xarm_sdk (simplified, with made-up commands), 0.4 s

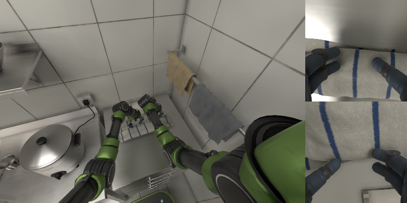R 614 -231 315, 3 0 -100, 1 100 0, 45, tips 0 -32 146, 12 31 147, -12 31 147. L 614 -78 315, 3 0 -100, 0 -100 0, 45, tips 0 32 146, 12 -31 146, -12 -30 147. Base. Head -20 48. Camera 110 -28 1115, 63 -23 -75, -34 -94 0
right.set_servo_cartesian([614.0, -231.4, 314.8, 179.9, 1.7, 179.5])
right.set_gripper_position(306)
right.move_thumb(0.0, -31.7, 145.6)
right.move_index(11.5, 30.7, 146.6)
right.move_middle(-11.5, 30.9, 146.8)
left.set_servo_cartesian([614.4, -77.6, 314.7, -179.9, -2.0, -0.2])
left.set_gripper_position(306)
left.move_thumb(0.0, 31.9, 145.8)
left.move_index(11.5, -30.9, 146.4)
left.move_middle(-11.5, -30.2, 146.5)
base.move(0.0, 0.0, 0.0)
head.move(-19.9, 48.0)

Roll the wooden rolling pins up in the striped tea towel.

right.set_servo_cartesian([610.6, -231.3, 324.2, 180.1, 2.1, 179.6])
right.set_gripper_position(307)
right.move_thumb(0.0, -31.2, 145.6)
right.move_index(11.5, 30.4, 147.0)
right.move_middle(-11.5, 30.9, 146.9)
left.set_servo_cartesian([611.0, -77.7, 324.1, -180.1, -2.4, -0.1])
left.move_index(11.5, -30.2, 146.8)
left.move_middle(-11.5, -30.1, 146.9)
base.move(0.1, 0.0, 0.0)
